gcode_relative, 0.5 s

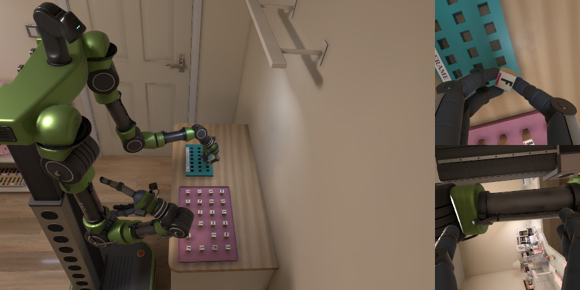R 176 -250 582, -95 29 -11, 10 -4 -99, 126, tips 0 -75 146, 12 74 147, -12 74 147. L 562 366 93, 5 13 -99, 93 -37 0, 12, tips 0 14 144, 12 -18 147, -12 -11 145. Base. Camera 389 -869 1410, 12 71 -69, 99 -7 10

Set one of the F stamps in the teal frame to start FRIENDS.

T1 G91 G1 X0.0 Y0.3 Z0.1
T2 G91 G1 X-4.8 Y120.1 Z-5.5 A-0.3 B1.1 C15.1 S0.0
